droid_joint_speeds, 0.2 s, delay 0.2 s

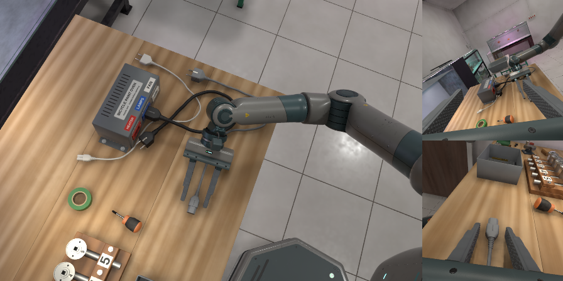R joints 37 34 -46 91 -82 73 -71, 546 -69 20, -18 79 -59, 97 22 0, 54. L joints 20 27 19 116 -80 88 -55, 552 244 306, 35 -92 -16, -91 -29 -31, 128. Torso joints 782. Camera 480 139 1073, 10 -34 -93, -87 -49 9

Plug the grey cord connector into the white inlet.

[0.00, 0.00, 0.00, 0.00, 0.01, 0.01, 0.00, 0.88, 0.00, 0.00, 0.00, 0.00, 0.00, 0.00, 0.00, 0.00, 0.000]
